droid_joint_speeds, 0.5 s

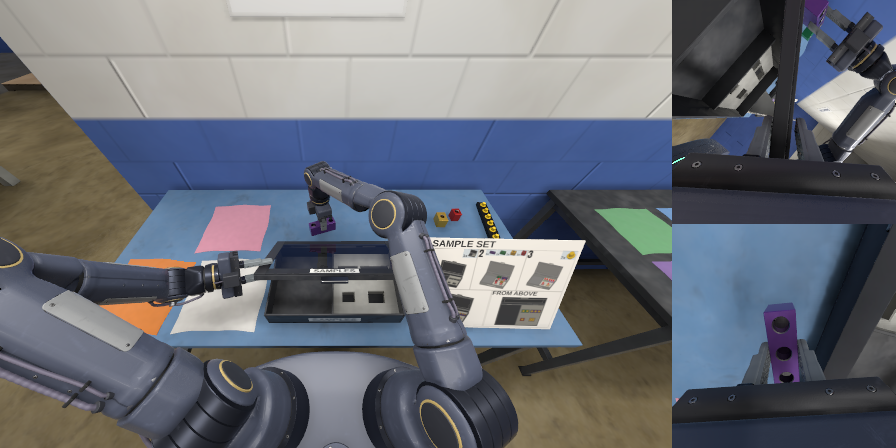R joints -21 74 13 42 -31 75 106, 610 54 110, 0 0 -100, -94 -34 0, 32. L joints 49 27 12 125 58 64 -33, 372 190 195, 35 -90 -24, 58 1 82, 27. Torso joints 587. Base. Head 0 49. Camera 52 2 748, 66 0 -75, 0 -100 0

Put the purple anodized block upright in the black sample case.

[-0.08, -0.26, 0.00, -0.09, 0.07, 0.34, -0.06, 0.99, 0.00, 0.00, 0.00, 0.00, 0.00, 0.00, 0.00, 0.76, 0.000, 0.000, 0.000, 0.000, 0.00, 0.00]
